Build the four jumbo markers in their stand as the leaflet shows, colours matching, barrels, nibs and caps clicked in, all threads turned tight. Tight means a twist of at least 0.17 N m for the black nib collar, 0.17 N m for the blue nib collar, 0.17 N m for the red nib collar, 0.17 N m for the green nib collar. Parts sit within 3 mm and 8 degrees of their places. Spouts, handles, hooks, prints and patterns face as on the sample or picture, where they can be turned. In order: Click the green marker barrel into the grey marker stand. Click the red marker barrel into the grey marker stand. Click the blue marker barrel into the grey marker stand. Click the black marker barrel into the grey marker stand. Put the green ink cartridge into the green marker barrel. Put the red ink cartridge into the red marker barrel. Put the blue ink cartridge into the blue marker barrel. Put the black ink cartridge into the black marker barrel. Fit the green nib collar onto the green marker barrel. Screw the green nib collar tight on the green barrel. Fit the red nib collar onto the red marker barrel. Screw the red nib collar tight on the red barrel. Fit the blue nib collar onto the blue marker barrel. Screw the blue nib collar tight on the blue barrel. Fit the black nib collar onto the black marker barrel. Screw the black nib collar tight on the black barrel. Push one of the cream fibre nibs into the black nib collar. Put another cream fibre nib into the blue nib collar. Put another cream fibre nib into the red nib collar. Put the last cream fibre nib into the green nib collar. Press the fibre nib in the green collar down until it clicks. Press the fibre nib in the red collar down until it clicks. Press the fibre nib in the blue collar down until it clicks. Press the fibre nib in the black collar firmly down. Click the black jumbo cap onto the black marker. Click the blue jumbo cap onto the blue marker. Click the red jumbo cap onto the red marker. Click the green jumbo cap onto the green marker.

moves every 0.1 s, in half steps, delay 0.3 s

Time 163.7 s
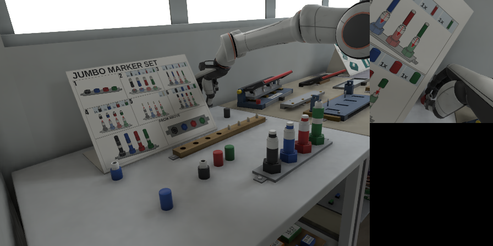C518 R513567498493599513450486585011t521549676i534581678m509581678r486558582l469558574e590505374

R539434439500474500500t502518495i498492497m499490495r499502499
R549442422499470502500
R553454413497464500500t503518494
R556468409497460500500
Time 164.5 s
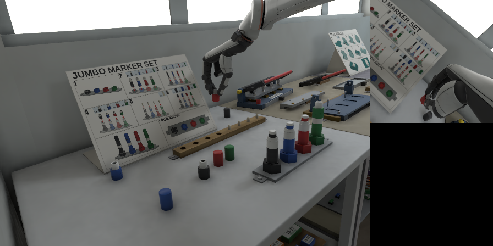C518 R528546473489599511422485560010t521549676i533580678m509581678r485561580l469559572e607478354

R556480409496454499500
R554480408494454498500
R554482408494454498500
R556482409494454498500
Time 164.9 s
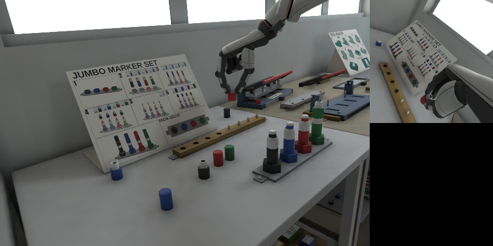C518 R539542453486599507406485531010t521549676i533580678m509581678r485561580l469559572e614472345

R557482408494456498500
R557482405494458498500
R554482405494460498500
R556482407494464498500
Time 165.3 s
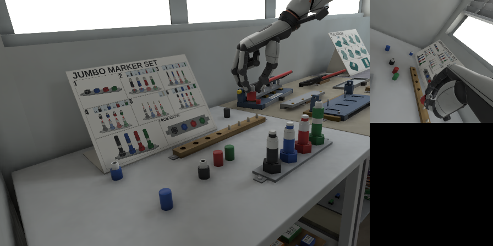C518 R551538433485599503401485498010t521549676i533580678m509581678r485561580l469559572e619468337

R553486413495468496500
R547492425495474496500
R536496439494482498500m500489494
R523502460494490498500
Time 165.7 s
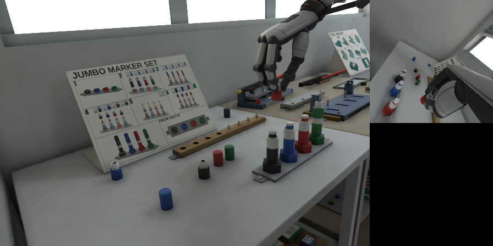C518 R561535415485599499405485474010t521549676i533580678m509581678r485561580l469559572e622466330

R514506478495494496500
R507506490
hold
R501500498
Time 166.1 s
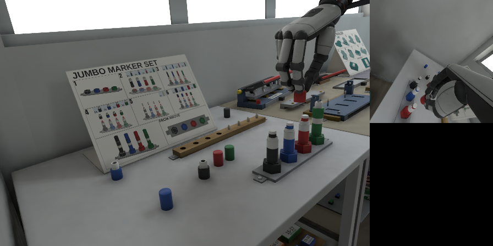C518 R569534401486599496409486460010t521549676i533580678m509581678r485561580l469559572e624464321

hold
R501500498
R504508498
R504518498502500497500
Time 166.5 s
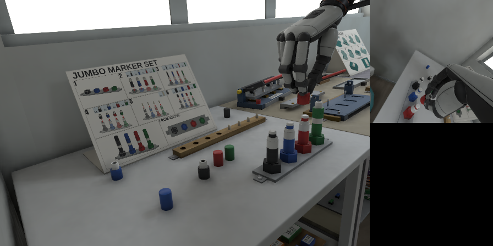C518 R570535401487599495410486460010t521549676i533580678m509581678r485561580l469559572e624464322

R506532499508500496500
R508542499510500497500
R508540496
R504530498503500500500
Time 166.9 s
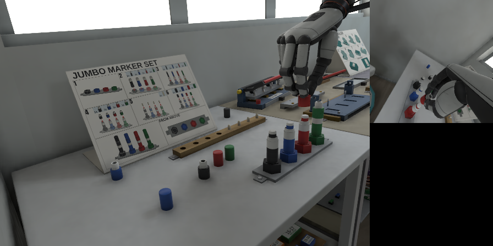C518 R570538401489599496409488460010t521549676i533580678m509581678r485561580l469559572e624464321

R501520498
R501514498
hold
hold
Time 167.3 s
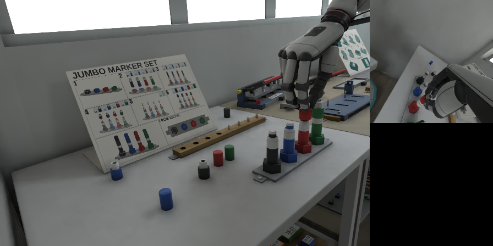C518 R571546401490599500409490459010t521549676i533580678m509581678r485561580l469559572e624464320

Rt502513496i499494498m499491496
Rt500504499i500498500m500497499
Rt500499500i500501500m500501500
Rt500499500i500501500m500502500
Rt500498500i500502500m500502500
Rt500498500i500503500m500503500
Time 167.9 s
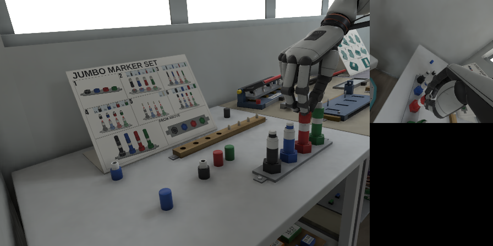C518 R571547401490599500409490459012t521548676i534581678m509581678r485561580l469559572e624464320

Rt500494500i500508500m500507500r500499502l500499502
Rt501487500i500515500m500512500r500500505
Ri500512500r500499506l501497507
Rt500496500i500505500r500499504l501499504
R500500500500498500500t500502500r501496506l502497505
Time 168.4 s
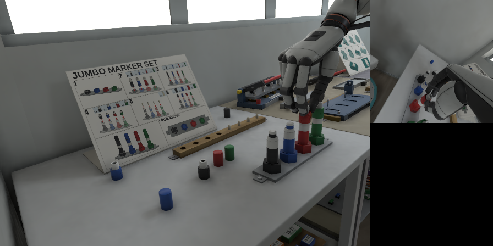C518 R572548401490599500409491459029t521540676i534591678m509590678r485560582l468558574e624464320

R500500500500490497500r500497505l501498504
R500502500501476496500r500498505
R498504499502456491500r500500503l500500502
R498508499504440488500r500501502l501501502
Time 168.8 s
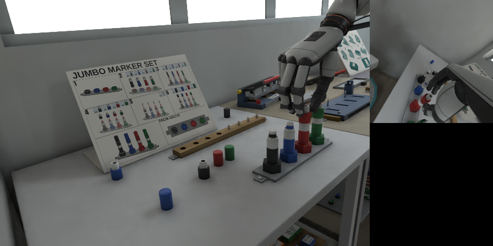C518 R571548401491600500411491456037t522537676i534596678m509595678r486557590l470555581e624464322

R498512499503444490500r500501502
R500510497502458491500l500501502
R500506497501476496500
R500500497500492497500
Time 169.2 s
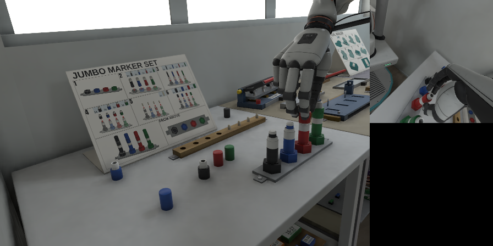C518 R571549401497600500430498429037t522537676i534596678m509595678r486557593l470555583e621466329

R501498498
hold
Rt499501500i500498500m500497500
Rt499503500i500496500m500495500
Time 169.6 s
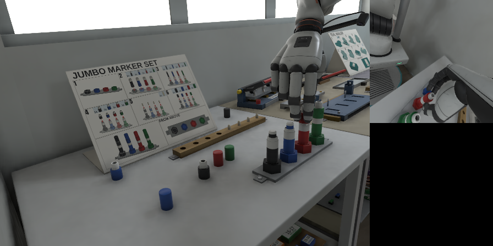C518 R571550400500600501441500419037t522537676i534596678m509595678r486557594l469556585e618467334

Ri500496500m500495500
Rt500503500i500496500m500495500
Rt500503500i500496500m500495500
Ri500496500m500495500
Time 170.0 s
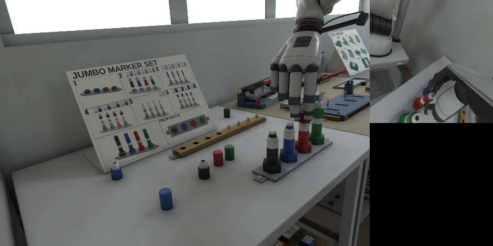C518 R571550400500600500441500419030t521540676i534592678m509591678r486557594l469556585e618467334

Rt500503500i500496500m500495500
Rt500503501i500496501m499500500
Rt500503500i500496500m500501499
Rt500499500i500494500
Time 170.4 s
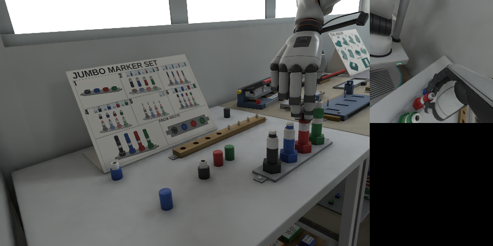C518 R571550400500600500441500419022t521543676i534587678m509586678r486557594l469556585e618467334

Rt501507498i499496498m500495498r500500499l501500499
Rt501515496i498493497m499491497r500500496l501500496
R503500500500502500500t502518495i498493497m499491497
R503500500500516500500t501514496m500494498r500500496l501501496
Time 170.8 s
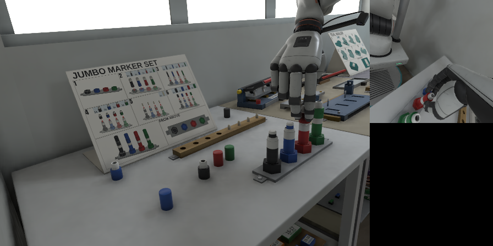C518 R571550400500600500441500419020t521544676i534584679m509585677r486557594l470556585e618467334

R501500498500536500500t502513497r500500496l501501496
R502500497502562501500m500493498r500500496
R504500498502584501500t502517495i499492497m500492497r500501496l500501497
R504500498502594501500t502519494i498491497m499491497r500501496l500501497
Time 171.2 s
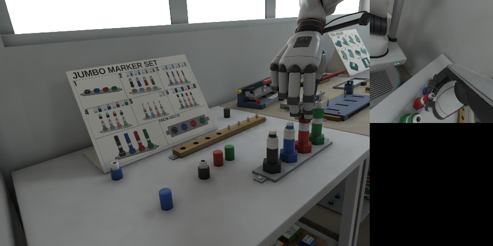C518 R571550401501600500434500425017t521546676i534584678m509584677r486557589l470556580e618467333

R504502495502594501500r500501496l500501497
R504502495504588501500r499501496l500501497
R502502497504578501500
R501502496504572501500i499490497r499502498l500501498
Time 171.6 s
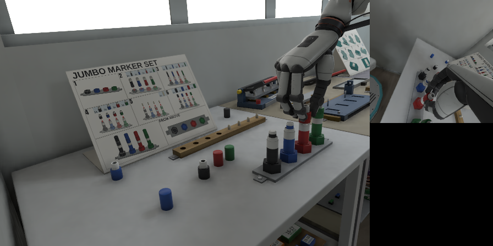C518 R571551400501600499401501486017t521546676i533584678m508584677r486558583l470558575e625463313

R501502496503568500500
R501500496503560500500
R502502497503548500500r500502499
R502502497503544500500
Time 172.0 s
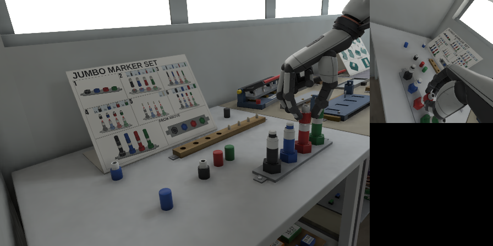C518 R571551400500600499409501542016t521546676i534584678m508584677r486560580l469559572e630464294

R501502496501544498500
R501502496501544498500
R501502496501542498500
R501502498500542500500
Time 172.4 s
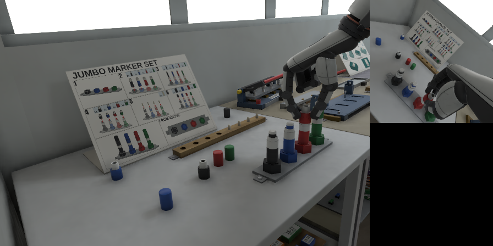C518 R571550400500600500430500571016t521546676i534584678m508584678r486561580l469559572e635466286

R501502498500542500500
R500502497500542497500
R500502497500542497500
R500502497500544497500
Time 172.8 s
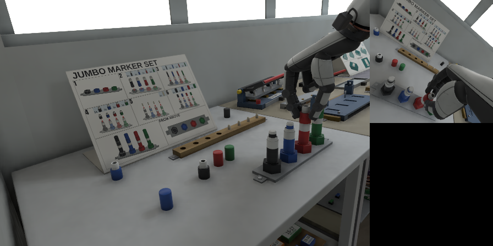C518 R571550400499600500457499590016t521546676i534584678m508584678r486561580l469559572e639467283

R500502497500550497500
R500502500500556497500m500490496
R500502500500556497500
R498502499498568499500
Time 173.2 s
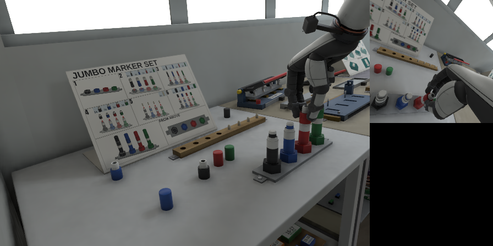C518 R571550400500600500490500599016t521546676i534584678m508584678r486561580l469559572e642467287

R498504499498588499500
R497502500498600499500
R497502500497606498500
R499502502497610498500
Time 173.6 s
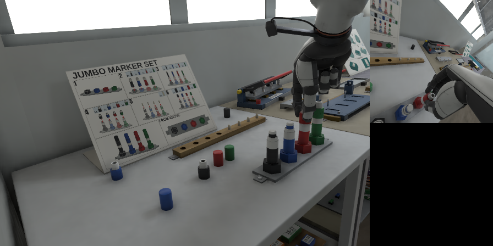C518 R571550400499600501543500590016t521546676i534584678m509584677r486561580l469559572e636464299

R499502502497614498500
R499502502497610498500
R499504502496610499500
R500504503496612499500
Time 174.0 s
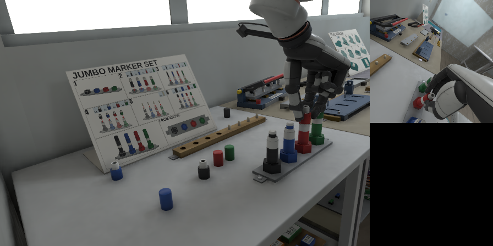C518 R571550400499600502596500529016t521546676i534584678m509584678r486561580l469559572e616464317

R502502501497614500500
R502502501497612500500
R503502502498608503500
R503502502498604503500
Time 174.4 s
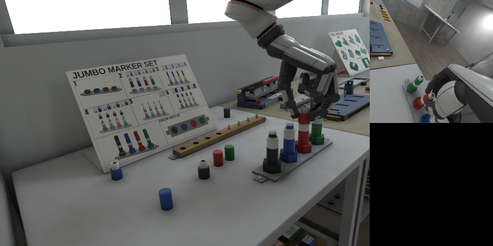C518 R571551400500600501590500457016t521546676i534584678m509584677r486561580l469559572e606468331

R504502501499596502500
R504502498499590502500
R504502498500582503500
R504502498500568503500
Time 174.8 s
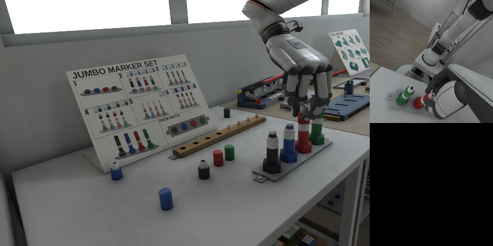C518 R571551401501600501523500403016t521546676i534584678m509584677r486561580l469559572e607472342

R503500500500542503500
R503500500500516503500
hold
hold
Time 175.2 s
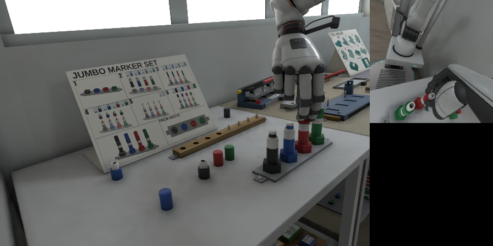C518 R571551401501600500475500403016t521546676i534584678m509584677r486561580l469559572e612470341

Rt502511497i498494498m500494497
Rt500502500i500499500m500499500
Rt500499500i500501500m500501500
Rt500499500i500501500m500501500
Rt500498500i500502500m500502500
Rt500498500i500502500m500502500
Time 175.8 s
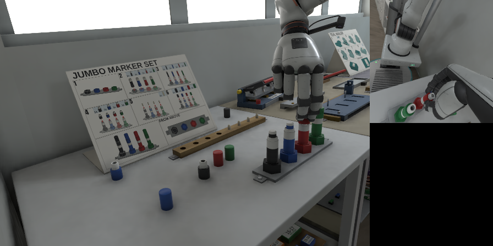C518 R571551401500600500472500404020t521544676i534585678m509586678r486561580l469559572e613470340

Rt500497500i500504500m500504500
R501500498t500499500i500503500
Ri500504500m500503500r500498503l501498503
Rr500496505l500498505
R501498498502494501500t501500500r500497509l501496506
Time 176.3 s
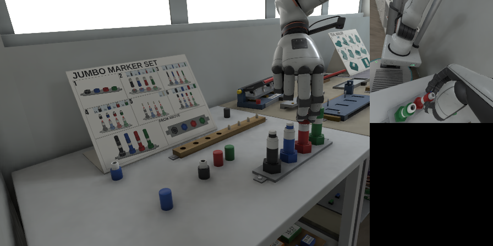C518 R571551401500600500472500404027t520541676i534589678m509589678r486561580l469559572e613470340

R501496498502478501500m500501500r500500506l501498507
R501494498500460500500r500500504l501500505
R500492500498436499500r500500503l500501504
R498492499498420499500r500500503l501500503
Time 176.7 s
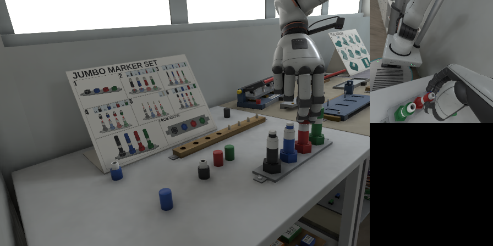C518 R571551401500600501476501403028t521542676i534592678m509591678r486557587l469555578e613470340

R497494498501410498500i499500500r500500503
R498498499501404498500
R500498497500398497500r500499502
R500498497500394497500
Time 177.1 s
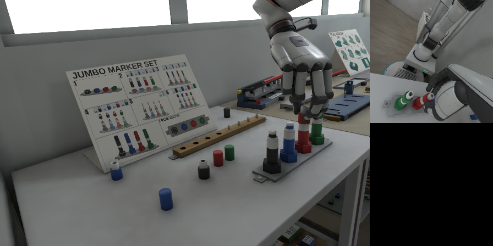C518 R571550401499600500527501404029t521542676i534592678m509592678r486558592l470556584e608472342

R501498496500394497500
R501498496501394498500
R501498496501392498500
R501496496503392500500
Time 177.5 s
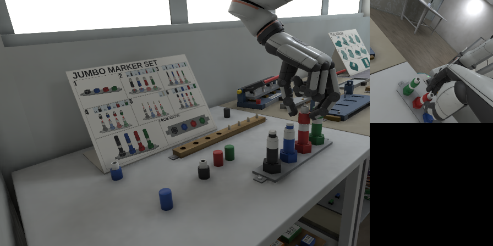C518 R571550401499600499592501460029t521542676i533592678m509592678r486557594l470555584e605469332

R502496497503392500500
R502496497503392500500
R502498497502394501500
R502498497502396501500
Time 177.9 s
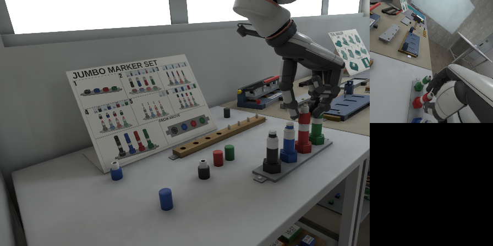C518 R571550400500600499591500541029t521542676i533592678m509592678r486557594l470555584e618464315

R505498496503404502500
R502496497502416504500
R504496498500422503500
R503498500502434504500
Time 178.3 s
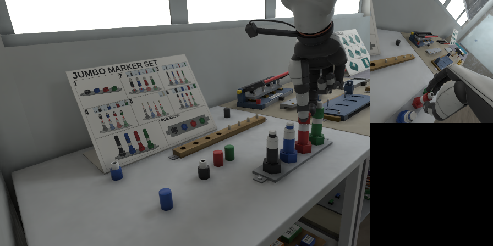C518 R571550400501600499536500593029t521542676i533592678m509592678r486557594l470555584e636464298

R503498500502448504500
R503498500503454502500
R503498500503456502500
R503498500500458503500
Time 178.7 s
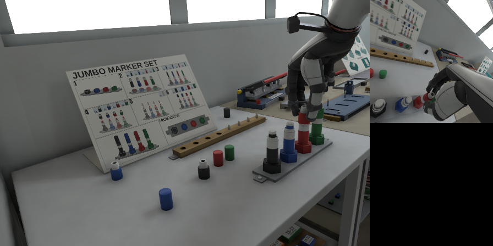C518 R571550399501600499486501599029t521542676i533592678m509592678r486557594l470555584e642467287

R502498501500458503500
R502498501500458503500
R503498502499458502500
R503498502499458502500
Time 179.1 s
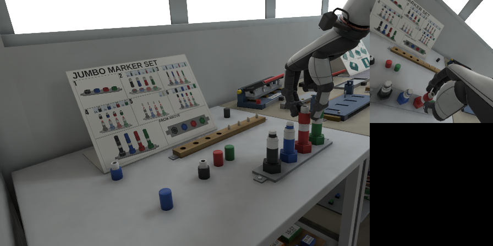C518 R571550399501600500454500589029t521542676i533592678m509592678r486557594l470555584e640467283

R502500501499458502500
R502500501499456502500
R502502501499452502500
R500502503500448503500
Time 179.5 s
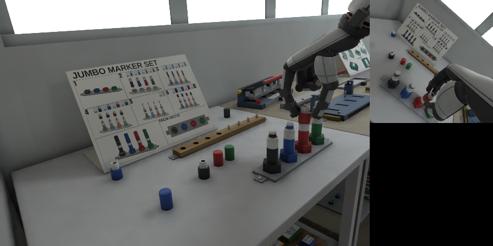C518 R572549400501600501428500569029t521542676i533592678m509592678r486557594l470555584e635466286

R502502501499446502500
R502502501497444500500
R502506501497444500500
R502506501497458500500
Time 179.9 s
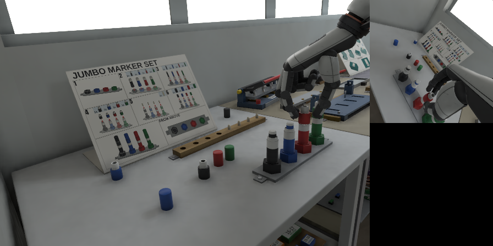C518 R572550400501600502407500536029t521542676i533592678m509592678r486557594l470555584e630464295

R502502501497482500500
hold
hold
R501500498500500500500i500499500
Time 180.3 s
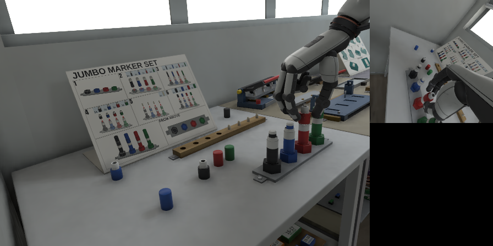C518 R572551400500600501400500507029t521542676i533592678m509592678r486557594l470555584e627463304

Rt500504500i500495500m500496500
Ri500495500
Rt500504500i500494500m500496500
Rt500504500i500494500m501500500
Rt500501500i500499500m500499500
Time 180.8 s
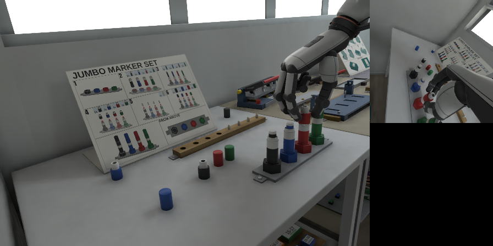C518 R572551400500600501400500507023t521544676i533588678m509589678r486557594l470555584e627463305

Rt501508498i499496498m500496498r500500498l500500498
Rt501513496i499493497m499493497r500500496l501500496
Rr500500496
R501500498500510500500t501513496i499493498m500493498r500500496l501501496
R501500498500526500500r500500496l501501496
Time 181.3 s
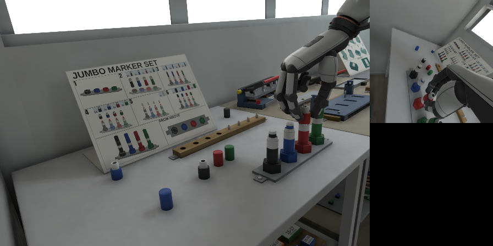C518 R572551400500600501400500507018t522547676i534586678m509588677r486557592l470555582e627463305

R501498498500540500500i499493498r500500496
R501500498500550500500t502515495i498492497m500492497r500501496l500501497
R501500498501556498500t502517495i498491497m499491497r499501496l500501497
R502500497501556498500t502518495i498490497r499501496l500501497
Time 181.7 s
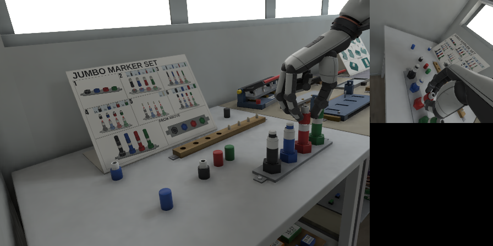C518 R572551400500600500402500520018t521547676i534585678m509587678r486557587l471556578e627463302

R502500497503552500500l500501497
R501500498503546500500m500491496r500502498l500501498
R501502498501542498500l500501499
R501502498501542498500
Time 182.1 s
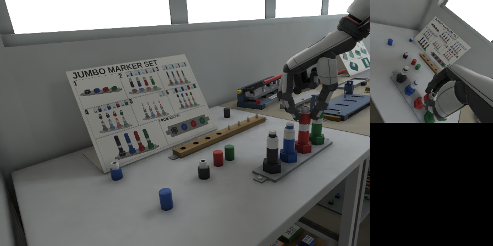C518 R571551400500600499418501558017t521548676i534585678m508587678r486557582l470558574e631465291

R501502498501542498500m500491497r499502499
R501502498501542498500
R501502498501542498500
R501502498501542498500
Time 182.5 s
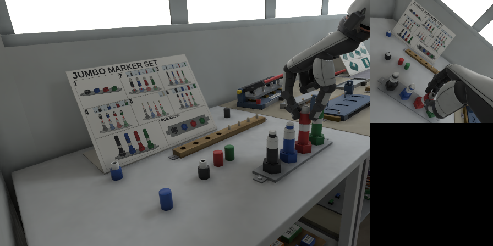C518 R571551400500600500445500583017t521548676i534585678m509587677r486559580l469559572e638467284

R500502500500542497500
R500502500500542497500
R500502500498548499500
R501502498498558499500
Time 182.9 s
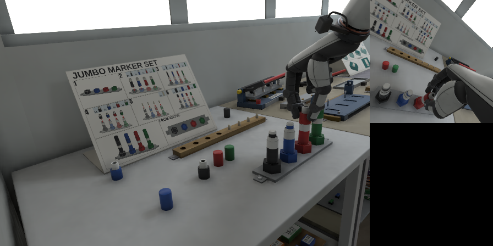C518 R571551400500600500474500597017t521548676i534585678m509587678r485560580l469559572e642467285

R500502500500564497500t504518494r500501499
R500502500500572497500
R500502500500588497500
R499502502500600497500
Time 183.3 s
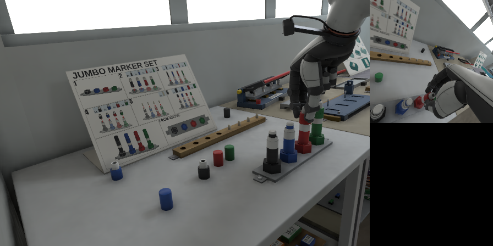C518 R571551400499600500510500600017t521548676i534585678m509587678r485560580l469559572e642466290

R499502502497606498500
R499502502497606498500
R499502502497608498500
R499502502496608499500
